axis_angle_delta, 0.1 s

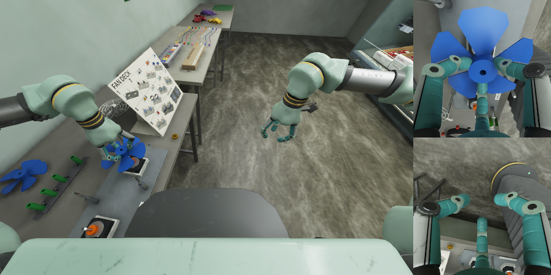R 442 -259 175, 0 0 -100, -94 35 0, 43, tips 0 -29 146, 26 15 146, -26 15 146. L 381 319 153, 1 -2 -100, 42 -91 3, 36, tips 0 27 146, 22 -13 145, -22 -13 145. Base. Head 0 52. Camera 102 0 587, 62 0 -79, 0 -100 0

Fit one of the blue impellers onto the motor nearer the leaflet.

right position: -0.1 0.1 0.1; rotation: -0.69 -0.72 -0.05 0.1; thumb: 0.0 -0.1 0.0; index: 0.0 0.0 0.0; middle: 0.0 0.0 0.1
left position: -0.1 -0.1 -0.3; rotation: -0.83 -0.55 -0.14 0.2; gripper: 2.2; thumb: 0.0 -1.5 -0.6; index: -1.7 1.1 -0.8; middle: 1.6 1.1 -0.8
base: 0.0 0.0 0.0
